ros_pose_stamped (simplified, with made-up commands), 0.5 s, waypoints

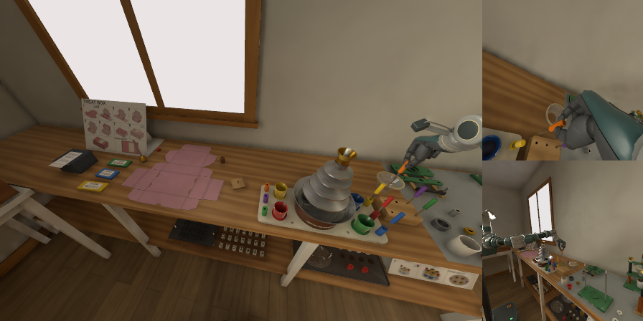R 672 -451 231, 0 0 -100, 98 -22 0, 1, tips 15 35 124, 16 58 125, 7 44 65, -10 42 58, -21 41 52. Base. Camera 136 14 607, 73 18 -66, 23 -97 0
pose: {position: {x: 0.6722, y: -0.4506, z: 0.2305}, orientation: {x: -0.782, y: -0.624, z: -0.002, w: 0.001}}
gripper: {position: 0.0006}
thumb: {thumb_x: 0.0153, thumb_y: 0.0354, thumb_z: 0.1236}
index: {index_x: 0.0162, index_y: 0.0584, index_z: 0.1249}
middle: {middle_x: 0.0068, middle_y: 0.0436, middle_z: 0.0652}
ring: {ring_x: -0.0096, ring_y: 0.0416, ring_z: 0.0576}
little: {little_x: -0.0215, little_y: 0.0409, little_z: 0.0524}
base: {forward: 0.0000, left: 0.0000, turn_left: 0.000}

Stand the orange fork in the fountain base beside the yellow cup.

pose: {position: {x: 0.6743, y: -0.3338, z: 0.2740}, orientation: {x: -0.781, y: -0.624, z: -0.002, w: 0.002}}
gripper: {position: 0.0002}
thumb: {thumb_x: 0.0163, thumb_y: 0.0452, thumb_z: 0.1207}
index: {index_x: 0.0176, index_y: 0.0494, index_z: 0.1217}
middle: {middle_x: 0.0068, middle_y: 0.0446, middle_z: 0.0632}
ring: {ring_x: -0.0106, ring_y: 0.0426, ring_z: 0.0556}
little: {little_x: -0.0215, little_y: 0.0419, little_z: 0.0504}
base: {forward: 0.0001, left: -0.0002, turn_left: 0.000}
